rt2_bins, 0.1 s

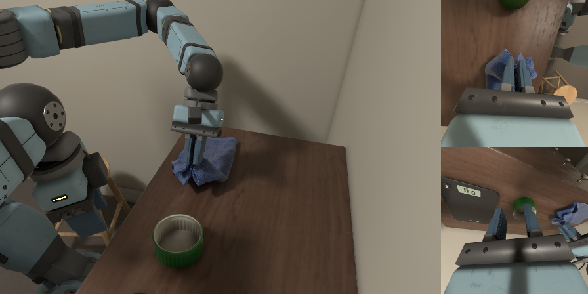R 452 -12 147, 17 10 -98, -52 86 0, 35. L 526 230 93, 1 -45 -89, -100 -2 0, 7. Camera 708 -281 510, -19 79 -58, 97 26 3

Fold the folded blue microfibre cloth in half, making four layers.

0 128 128 128 128 128 128 161 127 143 134 108 128 128 244
